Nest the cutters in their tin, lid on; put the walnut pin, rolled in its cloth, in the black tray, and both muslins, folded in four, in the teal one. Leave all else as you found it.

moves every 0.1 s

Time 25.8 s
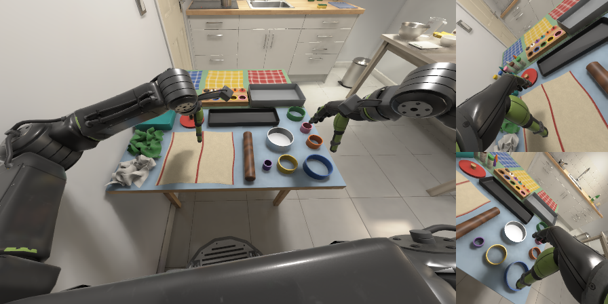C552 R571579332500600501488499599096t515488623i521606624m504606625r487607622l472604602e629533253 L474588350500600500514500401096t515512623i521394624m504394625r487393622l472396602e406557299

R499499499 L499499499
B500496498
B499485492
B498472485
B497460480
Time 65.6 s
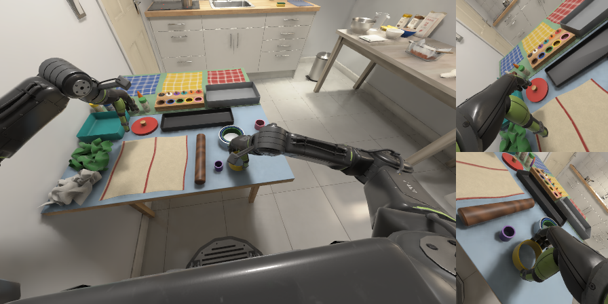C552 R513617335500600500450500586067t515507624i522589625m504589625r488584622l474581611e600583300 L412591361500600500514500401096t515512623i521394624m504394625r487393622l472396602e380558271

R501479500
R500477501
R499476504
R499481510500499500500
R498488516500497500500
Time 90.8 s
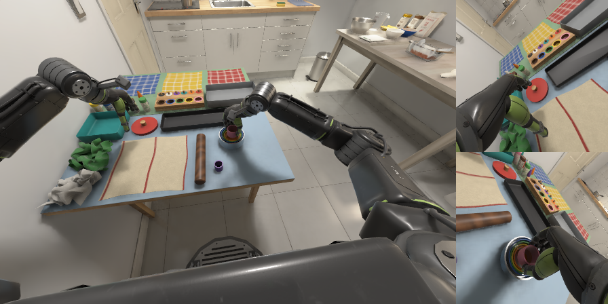C552 R508610367500600500436500577040t515518625i521574626m504573626r488567622l473569609e588577311 L412591361500600500514500401096t515512623i521394624m504394625r487393622l472396602e380558271

R501502499
R501503499
R501504499
R500505499
R500505500
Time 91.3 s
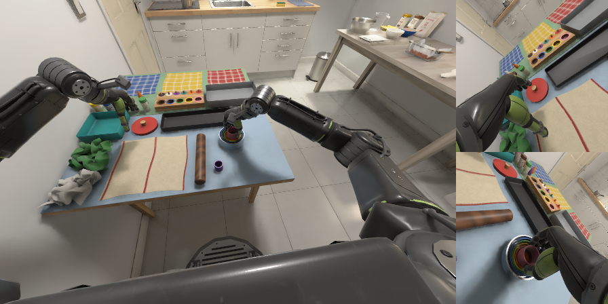C552 R508613367500600500436500576040t515518625i521574626m504573626r488567622l473569609e589578310 L412591361500600500514500401096t515512623i521394624m504394625r487393622l472396602e380558271

R500504499
R501503499
R501502499t502510499i500494499m500496499
R501501499
hold
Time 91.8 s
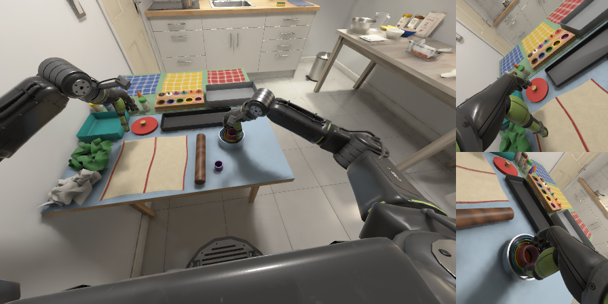C552 R508615367500600500436500576040t516518625i521574626m504573626r488567622l473569609e588579310 L412591361500600500514500401096t515512623i521394624m504394625r487393622l472396602e380558271

hold
Rt500509499m500497499
Rt500504499i500497499m500498499
Rt500499500i500501500m500501500
Rt500498500i500503500m500503500r500503500l500503500
Rt500496500i500505500m500505500r500505500l500505500
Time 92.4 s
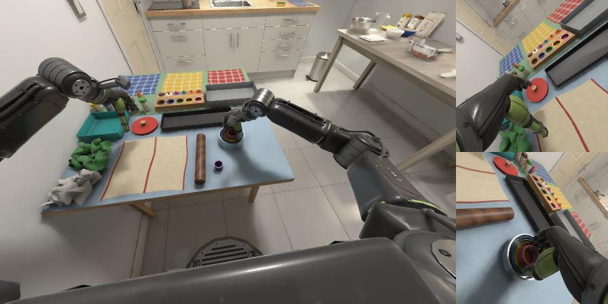C552 R508615367500600500436500576044t516516625i521576626m504575626r488569622l473571609e588579310 L412591361500600500514500401096t515512623i521394624m504394625r487393622l472396602e380558271

Rt500495500i500506500m500507500r500512500l500513500
Rt500497500i500503500m500505500r500511500l500510500
Rt499500500m500502500l500507500
hold
hold
R501498499
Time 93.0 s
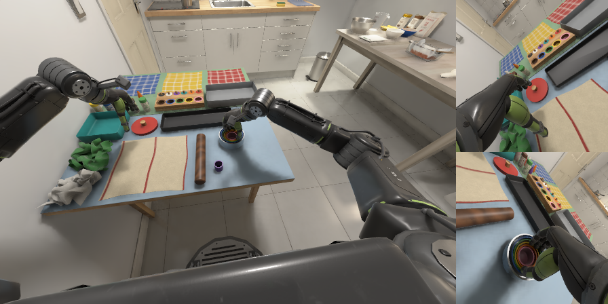C552 R508615367500600500436500576051t515513625i521580626m504580626r488581622l472582610e588579310 L412591361500600500514500401096t515512623i521394624m504394625r487393622l472396602e380558271

hold
hold
hold
R500496499t500499500i500501500m500501500r500501500l500502500
R500493499
R500489499
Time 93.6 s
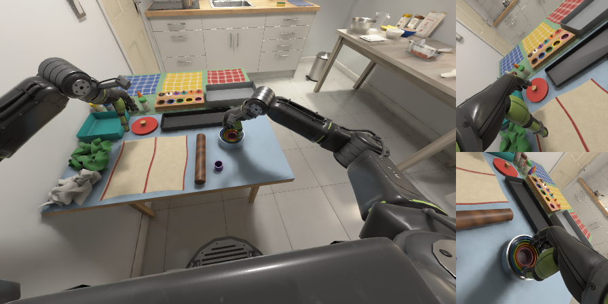C552 R508614367500600500436500577053t515513625i521581626m504581626r488581622l472584610e588579310 L412591361500600500514500401096t515512623i521394624m504394625r487393622l472396602e380558271

R501486499
R500483498
R499482495
R495486486500501500500
R492491478
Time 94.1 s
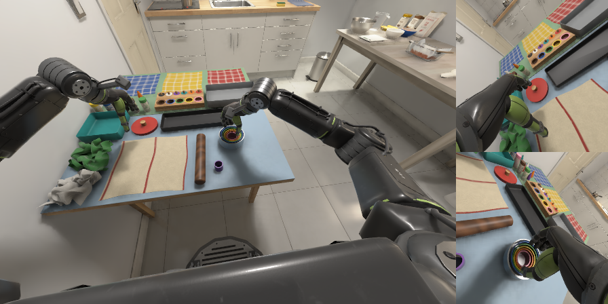C552 R506605363500600500436500577053t515513625i521581626m504581626r488581622l472584610e588576311 L412591361500600500514500401096t515512623i521394624m504394625r487393622l472396602e380558271

R490496473500501500500
R489498471500501500500
R489499470500501500500
R489499469500501500500e496501501
R489499469499501500500
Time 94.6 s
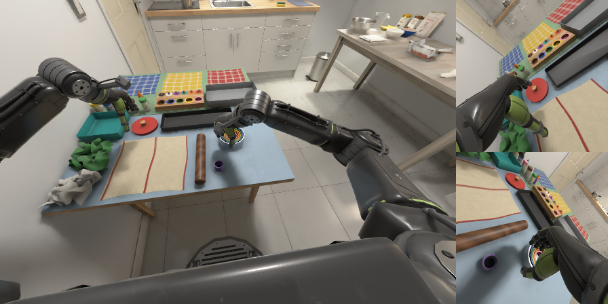C552 R500605349500600500438500578053t515513625i521581626m504581626r488581622l472584610e588577311 L412591361500600500514500401096t515512623i521394624m504394625r487393622l472396602e380558271

R489498470500501500500
R488500470500501500500
R489500471500501500500
R491501476499501500500
R494504482
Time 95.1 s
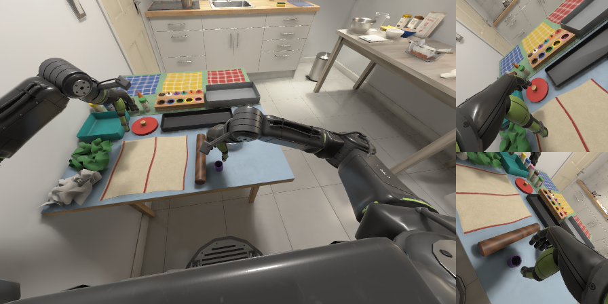C552 R493606333500600500440500580053t515513625i521581626m504581626r488581622l472584610e583580312 L412591361500600500514500401096t515512623i521394624m504394625r487393622l472396602e380558271

R497508489
R500510495500500500500
R501509498
R501506499
R501503500
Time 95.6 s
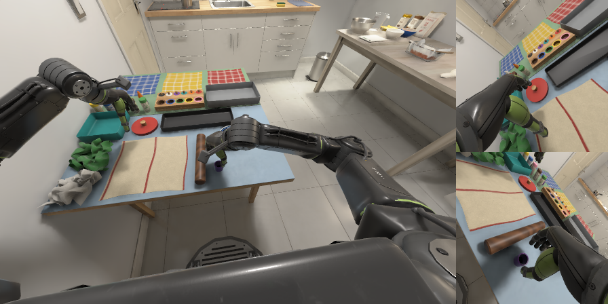C552 R493610331500600500440500580053t515513625i521581626m504581626r488581622l472584610e582583311 L412591361500600500514500401096t515512623i521394624m504394625r487393622l472396602e380558271

hold
hold
hold
R502502499
R502505499
R502510499
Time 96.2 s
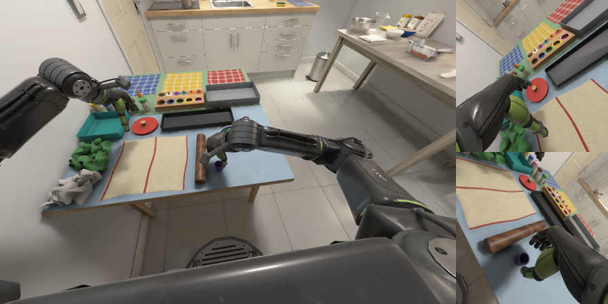C552 R493613331500600500440500580053t515513625i521581626m504581626r488581622l472584610e583584310 L412591361500600500514500401096t515512623i521394624m504394625r487393622l472396602e380558271

R503515499
R503517499
R501516499
R501512499
R501507499
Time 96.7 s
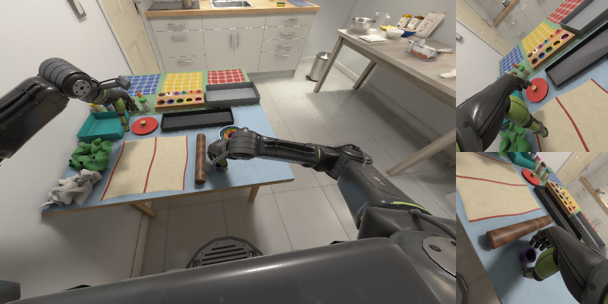C552 R494620331500600500440500580053t515513625i521581626m504581626r488581622l472584610e584588307 L412591361500600500514500401096t515512623i521394624m504394625r487393622l472396602e380558271

R501503500
hold
hold
hold
Rt500512500i500488500m500488500r500488500l500490500
hold
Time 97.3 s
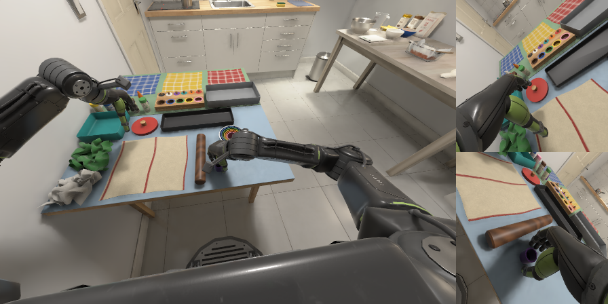C552 R494622331500600500440500580042t515518625i521575626m504575626r488575622l472579610e584588307 L412591361500600500514500401096t515512623i521394624m504394625r487393622l472396602e380558271

Rt500512500i500487500m500487500r500488500l500491499
Rt500510500l500491499
Rt500499500i500499500m500494500r500495500l500494500
Rt501503499i499497499m500499499r500494500l500492500
Rt501508497i499494498m500499498
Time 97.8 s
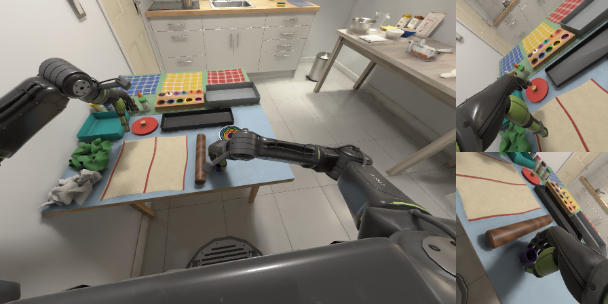C552 R494621331500600500440500580029t515523625i521568626m504566626r488565622l472568609e584588307 L412591361500600500514500401096t515512623i521394624m504394625r487393622l472396602e380558271

Rt501515496i500492498m500499499
Rm500498499
Ri500491498m501497499r500499500l500499500
Rm501496499
hold
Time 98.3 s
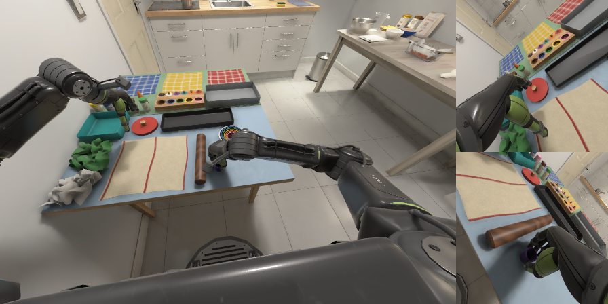C552 R494622331500600500440500580027t515526624i522568626m504567625r488561622l472564609e584588307 L412591361500600500514500401096t515512623i521394624m504394625r487393622l472396602e380558271

hold
hold
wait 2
R501496499
R501493499e500494504
R501489499
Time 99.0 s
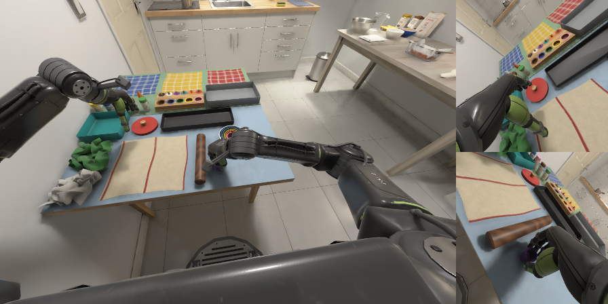C552 R494620331500600500440500580027t515526624i522568626m504567625r488561622l472563609e584587308 L412591361500600500514500401096t515512623i521394624m504394625r487393622l472396602e380558271

R501486500
R500481500
R501477500
R502475501
R503476505
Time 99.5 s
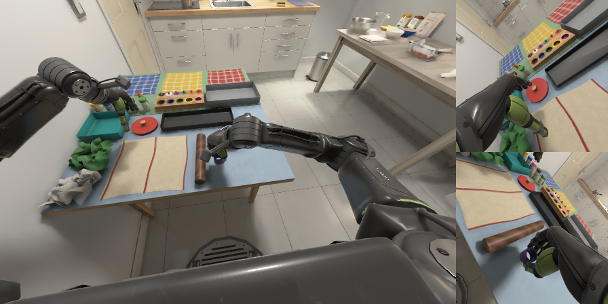C552 R494610331500600500440500580027t515526624i522568626m504567625r488561622l472563609e583582311 L412590361500600500514500401096t515512623i521394624m504394625r487393622l472396602e380558271

R505482512t502512498
R508488520
R511494525500499500500
R512498528500498500500
R513500528
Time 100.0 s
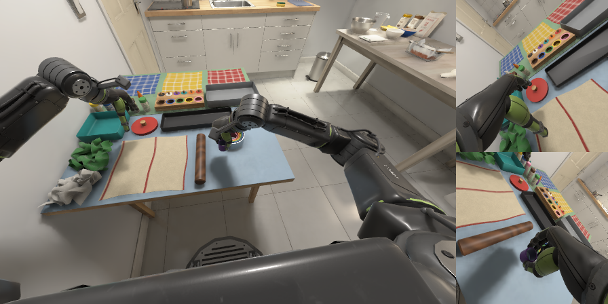C552 R498604343500600499438501579027t515526625i522568626m504566625r488561622l472563609e586578312 L412591361500600500514500401096t515512623i521394624m504394625r487393622l472396602e380558271

R513499529501499500500
R512499529
R512499528500499501500
R512500528500499501500
R512500528501499500500e501493502
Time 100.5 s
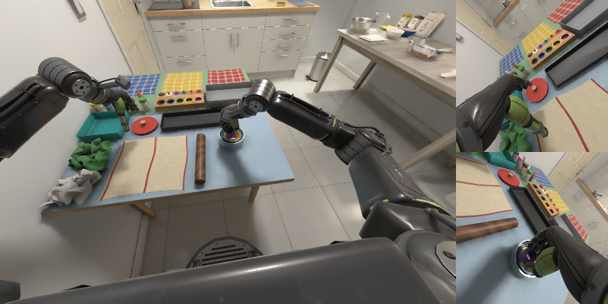C552 R505605360500600499437500577027t515526625i522568626m504566625r488561622l472563609e588576311 L412590361500600500514500401096t515512623i521394624m504394625r487393622l472396602e380558271

R510501523501499500500
R507504516
R504509508
R502510503
R501509500
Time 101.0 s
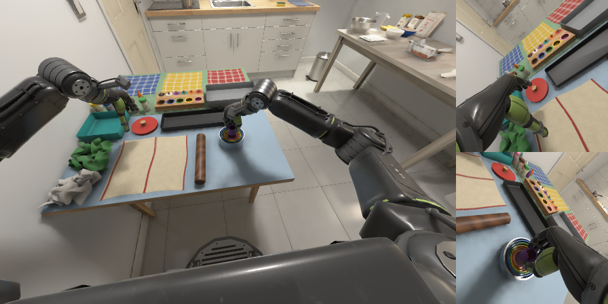C552 R508608367500600500436500577027t515526625i522568626m504566625r488561622l472563609e588576311 L412591361500600500514500401096t515512623i521394624m504394625r487393622l472396602e380558271

R501506499
hold
R501500499
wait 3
R500499499
R500500498
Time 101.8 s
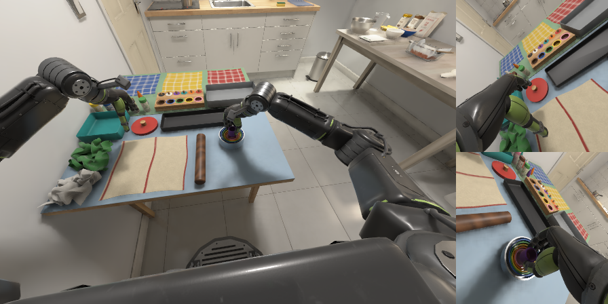C552 R508610367500600500436500577027t515526625i522568626m504566625r488561622l472563609e589577311 L412591361500600500514500401096t515512623i521394624m504394625r487393622l472396602e380558271

R500502498
R501503498
R501503499
R501504499
R500505499
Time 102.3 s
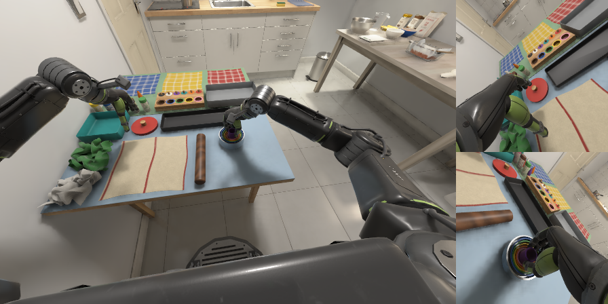C552 R508612366500600500436500577027t515526625i522568626m504566625r488561622l472563609e589578310 L412591361500600500514500401096t515512623i521394624m504394625r487393622l472396602e380558271

R500505499
R501504499
R501503499
R501503499
hold
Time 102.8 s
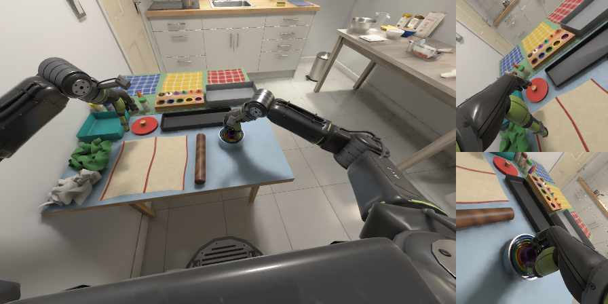C552 R508615366500600500436500577027t515526625i522568626m504566625r488561622l472563609e589579310 L412591361500600500514500401096t515512623i521394624m504394625r487393622l472396602e380558271

R500500499
hold
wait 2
Rt501507499i499495499m500498500
Rt500501500i500499500m500499500
R501498499t500498500i500502500m500502500r500502500l500502500
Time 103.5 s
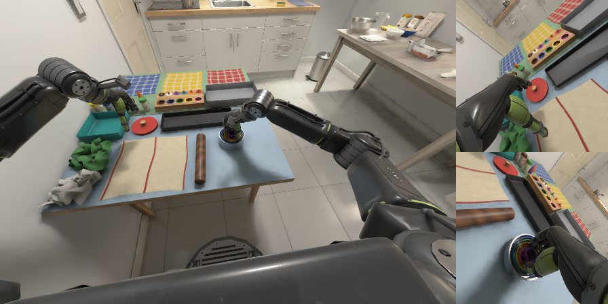C552 R507615366500600500436500577027t515525625i521568626m504567626r488561622l472563609e589579310 L412591361500600500514500401096t515512623i521394624m504394625r487393622l472396602e380558271

Rt500496500i500504500m500504500r500505500l500505500
Rt500494500i500507500m500507500r500511500l500511500
Ri500504500r500511500l500511500
Rt500498500
hold
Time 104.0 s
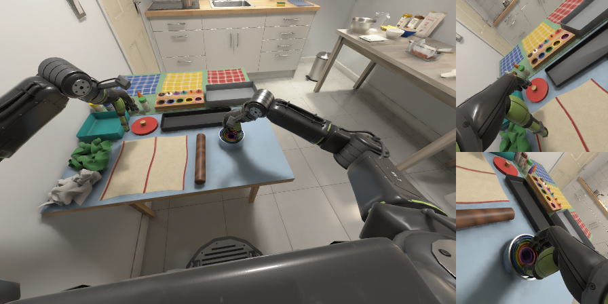C552 R507615366500600500436500577040t515519625i522575626m504574626r488573622l472576609e589579310 L412591361500600500514500401096t515512623i521394624m504394625r487393622l472396602e380558271

hold
Ri499499500
hold
R501498500
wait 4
R500496499t500491500i500510500m500510500r500510500l500510500
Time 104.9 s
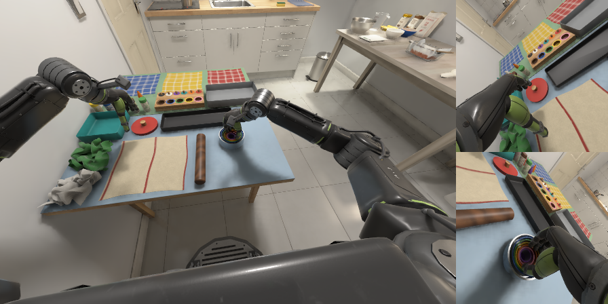C552 R508615367500600500436500577040t515519625i521574626m504574626r488574622l472576609e589579310 L412591361500600500514500401096t515512623i521394624m504394625r487393622l472396602e380558271

R500493499t500485500i500516500m500515500r500515500l501513500
R501489499r500514500
R501486499
R502483499l500502499
R503480500
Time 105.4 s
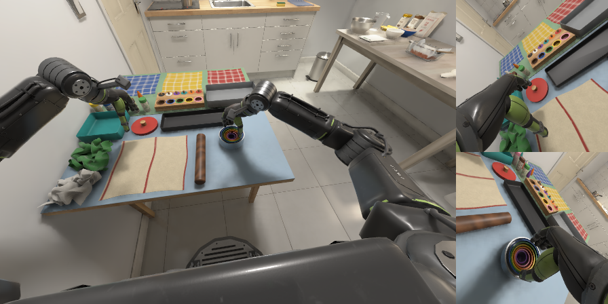C552 R508609366500600500436500577069t515504625i521589626m504589626r488590622l473590609e589577311 L412591361500600500514500401096t515512623i521394624m504394625r487393622l472396602e380558271

R509481502500501500500
R516485504500503500500
R523491507500504500500
R528495508500505500500
R530497508500506500500
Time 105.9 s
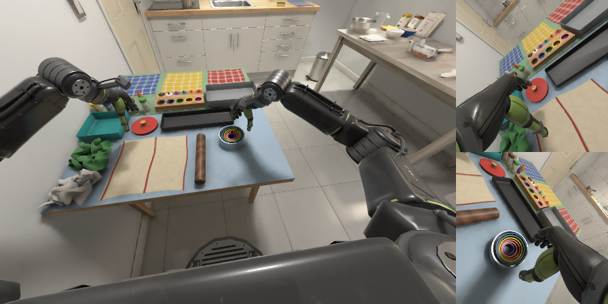C552 R519602370500600500442500581070t515504625i521590626m504589626r488590622l473591608e594573309 L412591361500600500514500401096t515512623i521394624m504394625r487393622l472396602e380558271

R530498508500506500500
R530499509500506500500
R530498509500505500500e514495492
R530497509500505500500e513493493
R529497509500506500500
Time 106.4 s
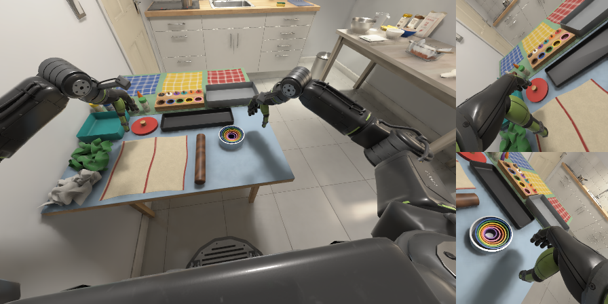C552 R535602375499600500451500587070t515504625i521590626m504589626r488590622l473591608e602571304 L412591361500600500514500401096t515512623i521394624m504394625r487393622l472396602e380558271

R529498508500506500500
R529498508500506499500
R530498509500506499500
R529497509500505500500
R526498507500505500500
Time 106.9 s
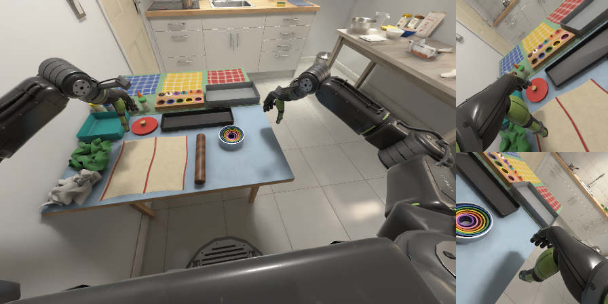C552 R551601380500600500460500592070t515504625i521590626m504589626r488590622l473591608e607570300 L412591361500600500514500401096t515512623i521394624m504394625r487393622l472396602e380558271

R522498506500504500500
R518498505500504500500
R514498504
R510499502501502500500
R507499501
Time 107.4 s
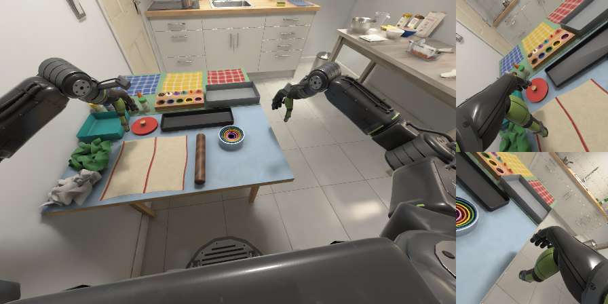C553 R557602383499600500465500594070t515504625i521590626m504589626r488590622l473591608e608570299 L410592361500600500514500401096t515512623i521394624m504394625r487393622l472396602e379559270

hold
hold
hold
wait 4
L499500500t500489501i500511501m500512500r500512500l500509505
L499501502
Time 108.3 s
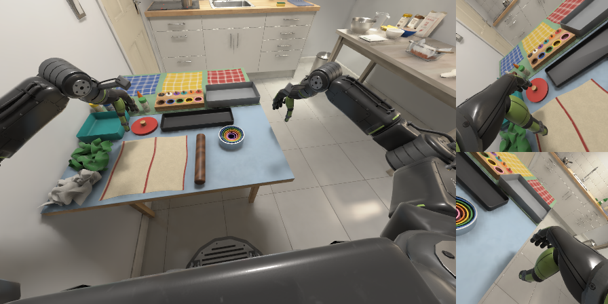C553 R558602383499600500465500594070t515504625i521590626m504589626r488590622l473591608e608570298 L410592361500600500515500401091t515506624i521401626m504400625r488400622l472400605e379559270

L498502504t500487501i500513500m500512500r500511500l501509504
L497502506t500488500i500511500m500512500r500512500l501509503
L495504509t500488500i500512500m500512500r500512500l500508502
L495505511t500488500i500511500m500512500r500512500l500510502
L494506513t500495500i500503500m500501500r500506500
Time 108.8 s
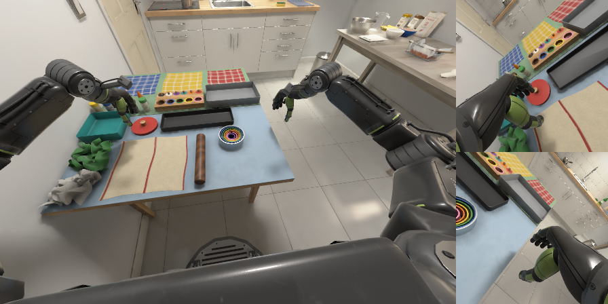C553 R557602383499600500465500594070t515504625i521590626m504589626r488590622l473591608e608570298 L408594366500600500514500401054t515488625i521419625m504418625r488418622l472415609e380560273

L493507515t501480497i500510499m500505499r500505500l500506500
L492508516t500501500i500501500m500501500
L492508516t501484498i500511499m500508499
L492508516t499506501i500498500m500502500
L493508516
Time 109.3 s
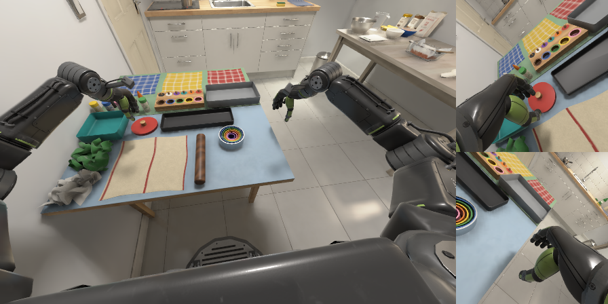C553 R558602383499600500465500594070t515504625i521590626m504589626r488590622l473591608e608570298 L403600375500600500514500401039t515478624i521425625m504423625r488421622l472419609e385562278

L493507516t499509501
L492507515
L492507515
L493508515
L494509514
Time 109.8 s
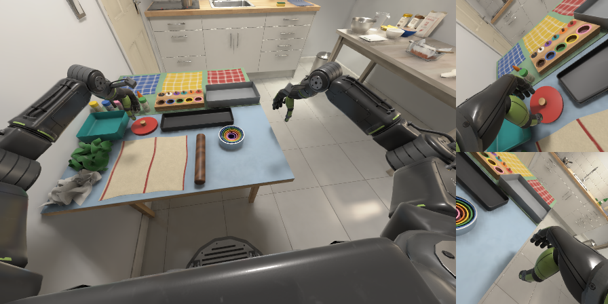C553 R558602383500600500465500594070t515504625i521590626m504589626r488590622l473591608e608570298 L399605384500600500514500401048t515485625i521422625m504422625r488421622l472419609e391563285

L495511512
L496513509
R499498499 L497512505
L498510503
L499508502
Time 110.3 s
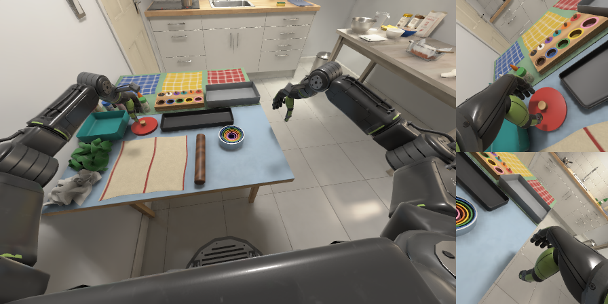C553 R557602383499600500465500594070t515504625i521590626m504589626r488590622l473591608e608570298 L397611389500600500514500401048t515485625i521422625m504422625r488421622l472419609e396565288

L500506501
R500499499 L500503500
hold
L500499499
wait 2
L500500499t501494499i500502500r500504500l500504500
L500502498t502481496i500509499m500504499
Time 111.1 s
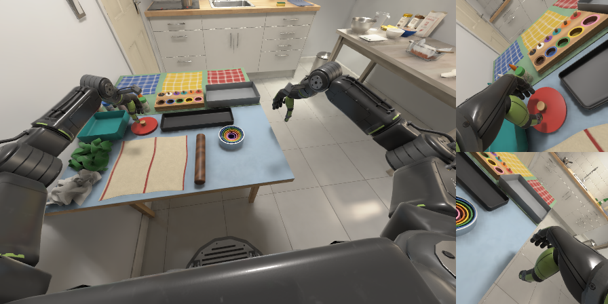C553 R557602383499600500465500594070t515504625i521590626m504589626r488590622l473591608e608570298 L397613389499600500515500401047t515484624i521422625m504422625r488422622l472420609e397566289

L499504498t501493499i500503500m500501500
L499506498t501482496i500510499m500506499
L499508498t499509502i500498501m500501501
L499510499
L500510499
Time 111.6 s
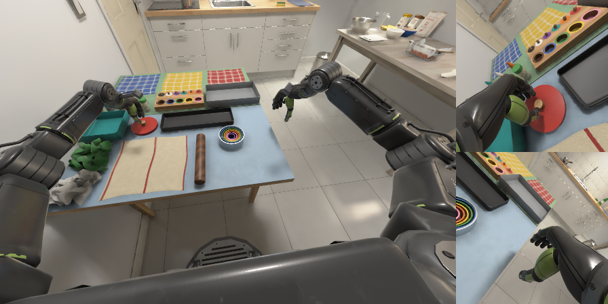C553 R557602383499600500465500594070t515504625i521590626m504589626r488590622l473591608e608570298 L397617389499600500515500401030t516472623i521429625m504426625r488425622l472423609e397568289

L500510499
L500509499
L500507498e501500501
L501504498
L500502499
